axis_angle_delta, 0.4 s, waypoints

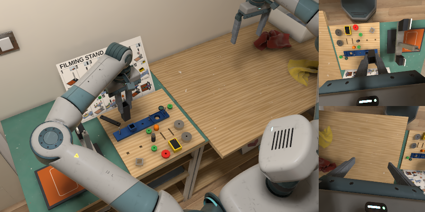R 683 -400 348, 0 0 -100, 0 100 0, 128. L 600 218 263, 0 0 -100, -17 99 0, 27. Camera -92 431 1123, 57 -30 -76, -44 -90 2

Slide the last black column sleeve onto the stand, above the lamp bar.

right position: 0.0 0.1 0.0; rotation: -0.75 -0.12 0.65 0.2
left position: -2.8 15.9 6.9; rotation: 0.01 0.08 -1.00 4.4; gripper: 0.0
